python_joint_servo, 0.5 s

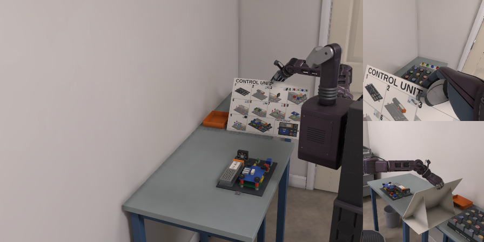R joints 120 77 -123 75 69 -43 90, 563 -553 255, 57 23 -79, 37 -93 0, 2, tips 13 32 105, 17 50 106, 3 43 105, -10 42 102, -23 44 92. Torso joints 651. Base. Camera -435 1341 992, 60 -68 -41, -76 -64 -5
arm.servo_j([2.092, 1.342, -2.148, 1.306, 1.200, -0.758, 1.573])
arm.gripper.move(0.002)
arm.move_thumb(0.013, 0.032, 0.105)
arm.move_index(0.017, 0.050, 0.106)
arm.move_middle(0.003, 0.043, 0.105)
arm.move_ring(-0.010, 0.042, 0.102)
arm.move_little(-0.023, 0.044, 0.092)
torso.move(0.651)
base.move(0.000, 0.000, 0.000)

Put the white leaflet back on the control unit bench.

arm.servo_j([2.157, 1.395, -2.101, 1.532, 1.066, -0.928, 1.724])
arm.gripper.move(0.000)
arm.move_thumb(0.014, 0.047, 0.099)
arm.move_index(0.017, 0.040, 0.102)
arm.move_middle(0.004, 0.038, 0.103)
arm.move_ring(-0.010, 0.040, 0.103)
arm.move_little(-0.023, 0.041, 0.092)
